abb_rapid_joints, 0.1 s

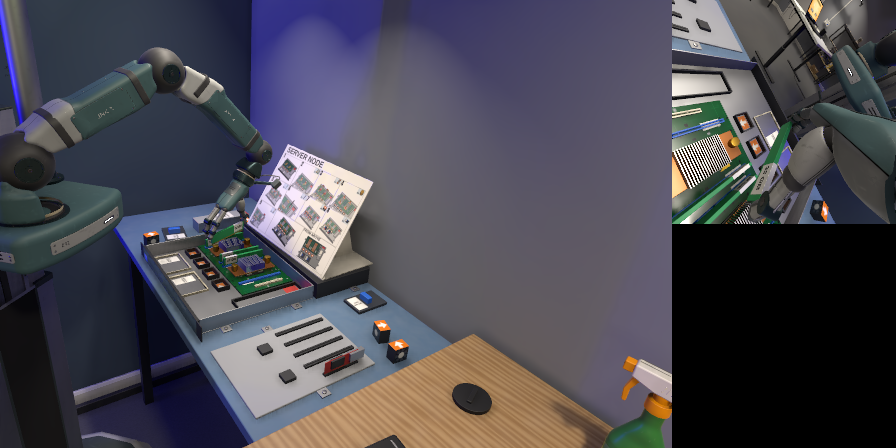R joints -57 54 80 83 166, 315 386 986, -13 6 -99, -37 -93 0, 96, tips 15 -23 117, 22 116 118, 4 109 121. Torso joints 766. Base. Camera 787 -729 1548, -13 91 -40, 98 18 9
MoveAbsJ [-57.2,54.3,80.4,83.0,166.3], vmax, fine, tool0;
g_MoveTo 96.0;
Set_thumb [14.6,-22.7,117.3];
Set_index [21.5,116.2,118.2];
Set_middle [4.1,109.4,121.5];
Set_torso [765.5];
Set_base [0.0,0.0,0.0];

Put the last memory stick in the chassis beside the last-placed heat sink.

MoveAbsJ [-57.0,54.4,80.2,83.1,166.1], vmax, fine, tool0;
Set_thumb [14.5,-14.0,120.4];
Set_index [20.6,99.2,124.0];
Set_middle [4.1,109.5,121.4];
Set_base [-20.6,-0.6,3.6];
